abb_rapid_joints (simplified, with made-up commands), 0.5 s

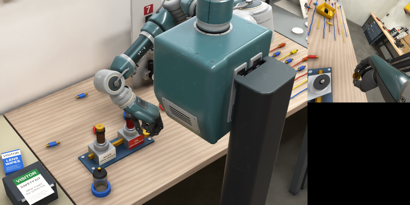R joints 74 20 -114 104 -86 92 44, 310 -56 131, -1 0 -100, -73 -69 1, 18, tips 15 29 124, 24 61 125, 6 63 125, -10 42 56, -22 42 51. Torso joints 859. Base. Camera -480 708 1136, 55 -55 -63, -71 -71 1
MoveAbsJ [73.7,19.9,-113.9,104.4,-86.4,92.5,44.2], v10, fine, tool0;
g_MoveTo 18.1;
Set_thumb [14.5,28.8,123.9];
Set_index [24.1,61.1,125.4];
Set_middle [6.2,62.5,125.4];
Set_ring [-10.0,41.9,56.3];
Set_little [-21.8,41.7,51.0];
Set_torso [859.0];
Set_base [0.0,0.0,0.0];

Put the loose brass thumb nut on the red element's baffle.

MoveAbsJ [84.6,14.3,-123.1,116.7,-105.7,99.1,9.1], v150, fine, tool0;
g_MoveTo 3.2;
Set_thumb [16.2,39.9,120.4];
Set_index [22.9,54.5,123.4];
Set_middle [6.1,56.9,123.0];
Set_ring [-10.1,42.5,55.7];
Set_little [-21.1,40.9,51.8];
Set_base [0.0,-0.2,0.0];
